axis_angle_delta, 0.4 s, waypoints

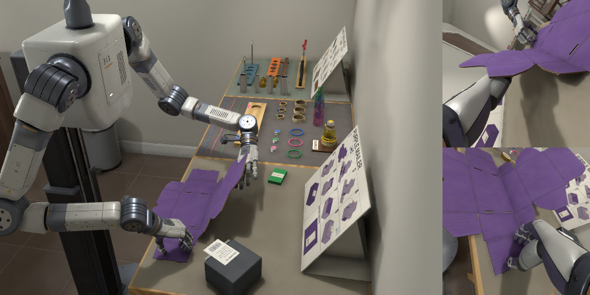R 316 -193 838, 0 0 -100, 71 70 0, 41, tips 16 18 125, 21 75 125, 4 74 125, -12 75 122, -27 77 109. L 507 110 872, 32 -39 -87, 17 92 -35, 30, tips 55 -104 74, 27 -144 97, 5 -154 102, -18 -145 98, -40 -122 85. Base. Camera 675 -1060 1765, -19 83 -53, 98 20 -3

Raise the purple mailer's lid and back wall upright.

right position: -0.2 -0.1 -1.1; rotation: 0.69 -0.67 0.26 1.0; gripper: 3.7; thumb: 0.0 0.4 0.0; index: 0.0 0.0 0.0; middle: 0.0 0.0 0.0; ring: 0.0 0.0 0.0; little: 0.0 -0.1 0.0
left position: -5.4 -1.5 1.6; rotation: -0.13 -0.49 -0.86 1.7; gripper: 3.0; thumb: 0.0 0.0 0.0; index: 0.0 0.0 0.0; middle: 0.0 0.1 0.0; ring: 0.0 0.1 0.1; little: 0.0 0.0 0.0
base: 0.0 0.0 0.0
